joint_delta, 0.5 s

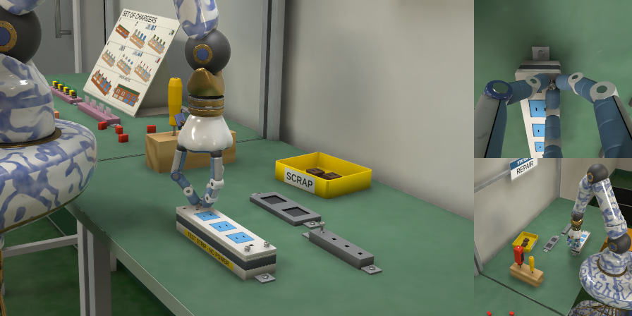R joints 46 29 -9 135 14 18 -13, 250 -255 54, -1 1 -100, 58 -81 -1, 9, tips 0 -14 146, 11 6 146, -9 5 146. Torso joints 589. Base. Camera -674 -937 467, 80 53 -28, 56 -83 3

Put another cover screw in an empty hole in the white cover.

R492482490499493519506513t500497500i505503501m492505501
